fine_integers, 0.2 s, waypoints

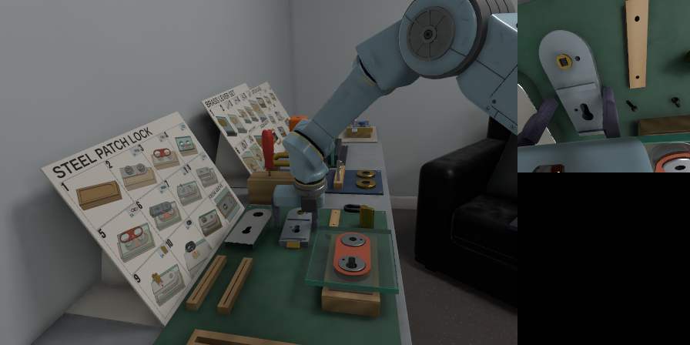R 672 -154 20, 11 -17 -98, -85 -52 -1, 72. Base. Camera 231 416 403, 68 -65 -34, -71 -70 -8
67222,-15439,2003,26472,-14809,2805,7200,0,0,0

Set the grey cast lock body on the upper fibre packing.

67413,-15324,1603,26482,-14902,2899,7200,-13,21,0
